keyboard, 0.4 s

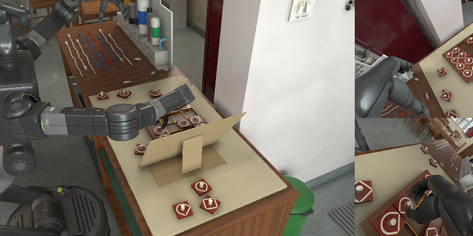R -66 850 1057, -5 100 3, -72 -5 69, 24, tips 15 27 125, 24 66 126, 6 66 126, -10 41 64, -22 40 58. L -271 512 1348, 0 100 0, -91 0 -41, 96, tips 15 12 123, 21 -106 124, 4 -106 125, -13 -107 122, -28 -104 102. Base. Camera 926, 1 61 79, 100 -1 0

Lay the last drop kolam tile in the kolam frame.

R> d19 r63 s48 e13 j3 x1 ring 0 -1 0 little 1 0 1
